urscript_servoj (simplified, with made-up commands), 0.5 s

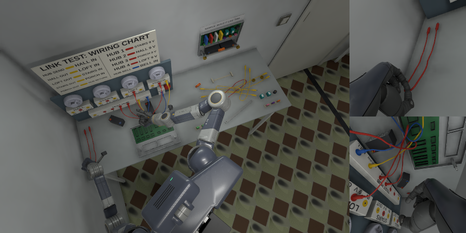R joints 66 97 -120 110 18 -19 -81, 563 -249 242, 99 17 0, -5 25 -97, 16, tips 15 25 124, 15 69 125, 6 43 74, -10 40 66, -22 39 59. L joints 22 38 -50 70 5 -67 42, 618 162 60, 0 0 -100, -98 -22 0, 0, tips 17 -39 107, 19 -52 108, 6 -43 65, -10 -41 58, -21 -41 53. Torso joints 691. Base. Camera 50 -27 1474, 25 -26 -93, -77 -63 -3
right: servoj([1.1598, 1.6925, -2.0894, 1.9236, 0.3199, -0.3365, -1.4211])
right: rq_move(212)
right: set_thumb([0.015, 0.025, 0.124])
right: set_index([0.015, 0.069, 0.125])
right: set_middle([0.006, 0.043, 0.074])
right: set_ring([-0.010, 0.040, 0.066])
right: set_little([-0.022, 0.039, 0.059])
left: servoj([0.3767, 0.6671, -0.8803, 1.2291, 0.0883, -1.1695, 0.7254])
left: rq_move(255)
left: set_thumb([0.017, -0.039, 0.107])
left: set_index([0.019, -0.052, 0.108])
left: set_middle([0.006, -0.043, 0.065])
left: set_ring([-0.010, -0.041, 0.058])
left: set_little([-0.021, -0.041, 0.053])
set_torso([0.691])
set_base([0.000, 0.000, 0.0000])

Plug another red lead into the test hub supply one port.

right: rq_move(213)
right: set_thumb([0.015, 0.024, 0.124])
right: set_index([0.015, 0.068, 0.125])
right: set_middle([0.006, 0.044, 0.074])
right: set_little([-0.021, 0.039, 0.059])
left: servoj([0.3609, 0.6749, -0.8727, 1.2359, 0.0699, -1.2037, 0.7656])
left: rq_move(254)
left: set_thumb([0.020, -0.053, 0.098])
left: set_index([0.022, -0.039, 0.099])
left: set_middle([0.006, -0.044, 0.063])
left: set_ring([-0.011, -0.042, 0.056])
left: set_little([-0.022, -0.042, 0.051])
set_base([0.000, 0.000, 0.0002])
